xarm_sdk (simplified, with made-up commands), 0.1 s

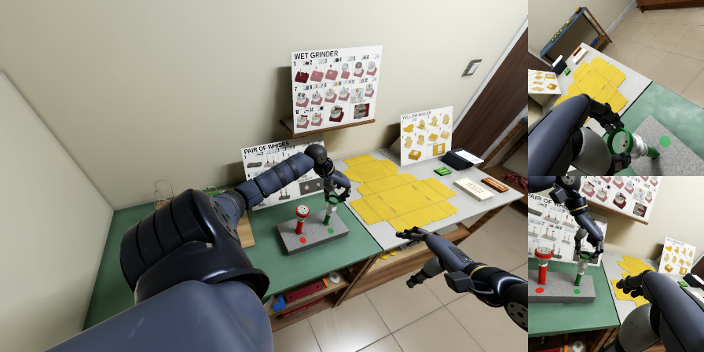R 523 110 279, -8 35 -93, 63 75 23, 96, tips 15 -12 123, 21 106 124, 4 106 125, -13 107 122, -28 104 102. L 570 391 201, -1 0 -100, -90 43 1, 32, tips 15 -22 124, 23 -69 126, 5 -70 125, -10 -43 56, -22 -42 50. Base. Head 61 42. Camera 92 73 770, 36 65 -67, 88 -48 0
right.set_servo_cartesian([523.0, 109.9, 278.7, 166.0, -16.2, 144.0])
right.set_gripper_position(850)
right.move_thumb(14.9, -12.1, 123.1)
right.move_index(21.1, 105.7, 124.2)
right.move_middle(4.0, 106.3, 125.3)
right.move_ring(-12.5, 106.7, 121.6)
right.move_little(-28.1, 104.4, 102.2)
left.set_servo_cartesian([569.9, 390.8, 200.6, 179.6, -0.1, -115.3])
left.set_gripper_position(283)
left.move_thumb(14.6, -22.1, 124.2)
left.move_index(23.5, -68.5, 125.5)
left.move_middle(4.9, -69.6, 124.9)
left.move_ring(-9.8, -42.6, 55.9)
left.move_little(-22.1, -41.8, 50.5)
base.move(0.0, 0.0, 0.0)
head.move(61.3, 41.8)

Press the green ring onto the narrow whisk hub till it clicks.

right.set_servo_cartesian([522.1, 110.5, 279.1, 166.0, -16.2, 144.0])
right.move_thumb(14.9, -12.0, 123.1)
left.set_servo_cartesian([568.7, 391.7, 190.7, 180.1, -0.1, -115.2])
left.set_gripper_position(152)
left.move_thumb(19.0, -66.1, 104.2)
left.move_index(20.4, -43.7, 116.6)
left.move_middle(5.1, -47.1, 115.1)
left.move_ring(-9.9, -42.4, 56.2)
left.move_little(-21.6, -41.5, 50.7)
base.move(0.1, 0.0, 0.0)
